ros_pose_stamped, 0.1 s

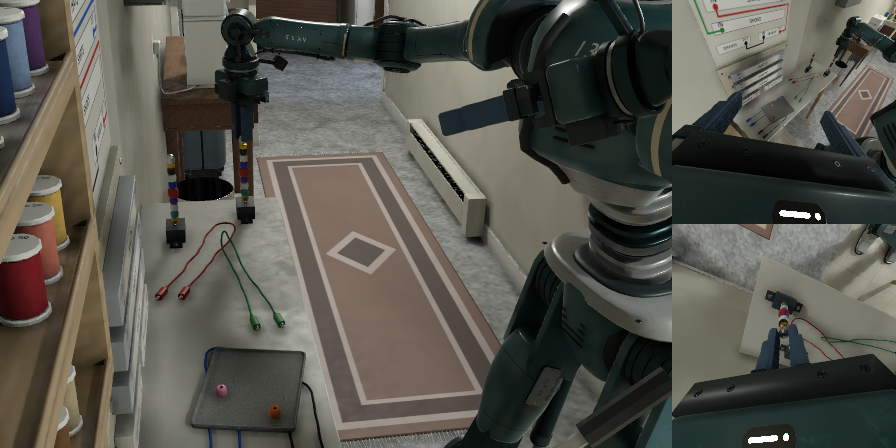R 400 -649 175, 0 0 -100, -45 89 -1, 14. L 339 227 486, 46 -77 -43, -88 -48 -9, 110. Base. Camera 701 879 719, -28 -86 -43, -95 30 2
right_pose: {position: {x: 0.3999, y: -0.6489, z: 0.1750}, orientation: {x: -0.231, y: 0.973, z: -0.003, w: 0.002}}
right_gripper: {position: 0.0140}
left_pose: {position: {x: 0.3386, y: 0.2271, z: 0.4857}, orientation: {x: 0.715, y: -0.452, z: 0.476, w: 0.241}}
left_gripper: {position: 0.1100}
base: {forward: 0.0000, left: 0.0000, turn_left: 0.000}

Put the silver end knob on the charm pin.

right_pose: {position: {x: 0.3997, y: -0.6486, z: 0.1751}, orientation: {x: -0.002, y: 1.000, z: -0.003, w: 0.001}}
right_gripper: {position: 0.0240}
left_pose: {position: {x: 0.3384, y: 0.2272, z: 0.4855}, orientation: {x: 0.715, y: -0.452, z: 0.476, w: 0.241}}
base: {forward: -0.0001, left: 0.0002, turn_left: 0.000}
